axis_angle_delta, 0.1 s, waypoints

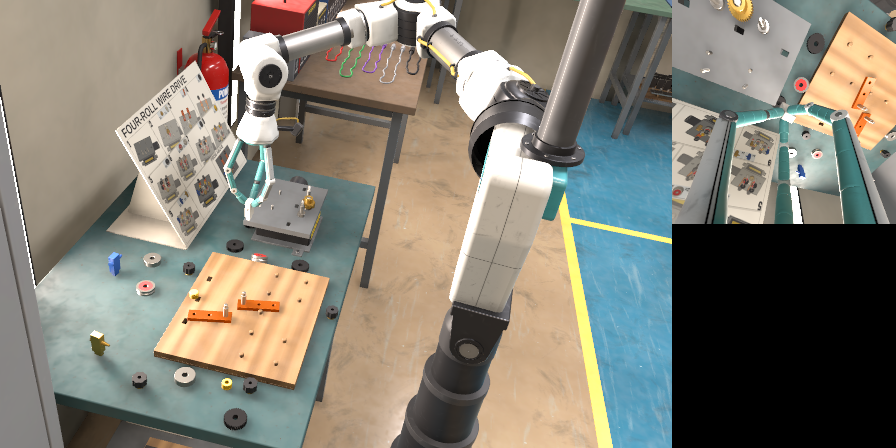R 511 -229 136, 1 8 -100, 0 100 8, 7, tips 0 -6 198, 11 6 199, -10 6 199. Camera 86 879 918, 17 -80 -57, -95 -29 12

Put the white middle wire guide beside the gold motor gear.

position: -6.4 -11.2 0.1; rotation: 0.22 -0.03 0.98 8.1; gripper: 0.0; thumb: 0.0 0.8 -0.2; index: -1.6 -0.7 -0.6; middle: 1.6 -0.6 -0.6
